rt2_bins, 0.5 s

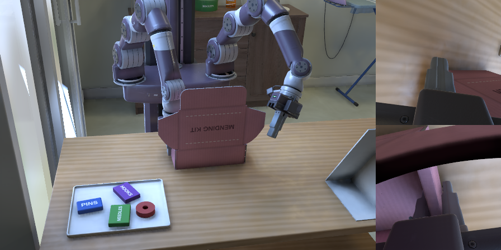R 439 -71 788, 0 -2 -100, -1 -100 2, 13. L 553 233 889, 35 -47 -81, 0 -86 51, 0. Base. Camera 1639 -242 1514, -87 16 -46, 18 98 1

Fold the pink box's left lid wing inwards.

0 128 128 128 128 128 128 243 97 114 129 128 136 124 254 128 128 128
